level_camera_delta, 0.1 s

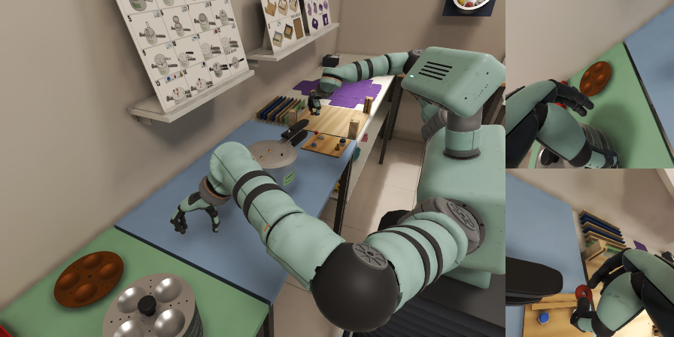R 229 511 1142, 0 100 0, -29 0 96, 8, tips 15 24 90, 15 53 92, 5 37 55. L -145 468 464, 0 100 -1, 99 0 -11, 59, tips 12 -4 104, 18 -75 105, 3 -76 105. Base. Camera 685, -3 56 83, 100 5 0

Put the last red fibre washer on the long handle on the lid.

R480480479500495500492t500504498i500496498m500500500 L500500500500500500501t500500500i500500500m500500500 B500500500
